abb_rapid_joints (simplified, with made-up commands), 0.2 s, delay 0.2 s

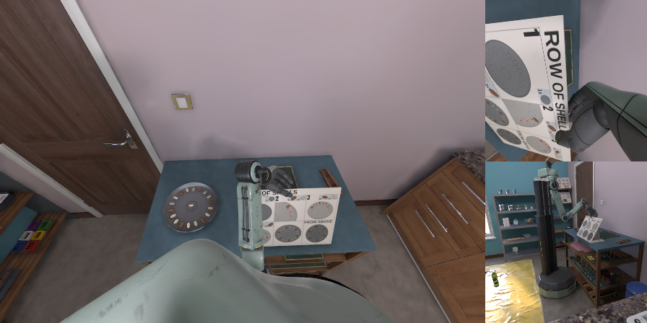R joints -58 11 120 -40 -103 -48, 455 281 1079, 52 -65 -55, 47 76 -45, 31, tips 19 31 149, 27 81 150, 5 81 150, -16 82 146. Torso joints 761. Base. Camera 75 63 1737, 37 53 -76, 82 -58 0
MoveAbsJ [-57.9,10.7,119.8,-39.9,-102.8,-48.0], v10, fine, tool0;
g_MoveTo 30.7;
Set_thumb [19.3,31.4,148.7];
Set_index [26.9,81.3,150.0];
Set_middle [5.2,81.1,149.7];
Set_ring [-16.3,81.5,145.6];
Set_torso [760.9];
Set_base [0.0,0.0,0.0];

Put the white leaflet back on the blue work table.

MoveAbsJ [-65.1,16.6,121.5,-45.2,-110.5,-48.4], v300, fine, tool0;
g_MoveTo 41.9;
Set_thumb [19.5,25.4,148.6];
Set_index [27.7,86.2,150.1];
Set_middle [5.2,86.9,149.6];
Set_ring [-16.2,87.3,145.6];
Set_base [0.0,-0.1,0.0];
